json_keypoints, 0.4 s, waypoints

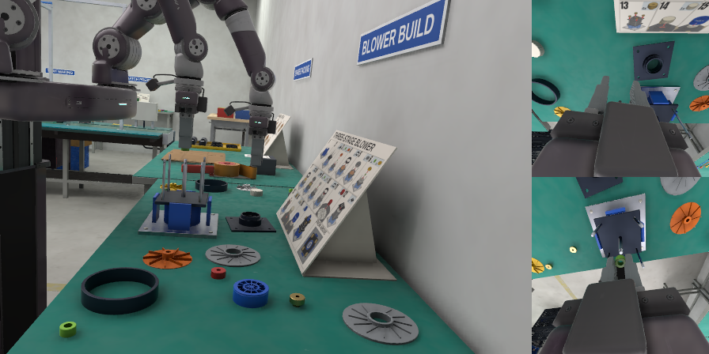R 331 56 209, 0 -1 -100, 30 -95 1, 19. L 473 238 162, 1 0 -100, 12 -99 0, 40. Base. Camera 714 -868 326, -18 97 -18, 97 20 9
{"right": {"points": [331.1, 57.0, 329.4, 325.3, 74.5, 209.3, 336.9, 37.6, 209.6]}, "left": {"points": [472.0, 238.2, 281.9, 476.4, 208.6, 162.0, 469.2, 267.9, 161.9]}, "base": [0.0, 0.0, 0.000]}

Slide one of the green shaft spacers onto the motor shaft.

{"right": {"points": [334.9, 56.0, 276.0, 331.1, 65.6, 156.0, 337.2, 46.6, 156.0]}, "left": {"points": [472.1, 238.3, 281.7, 476.5, 208.8, 161.7, 469.2, 268.1, 161.7]}, "base": [0.0, 0.0, -0.001]}
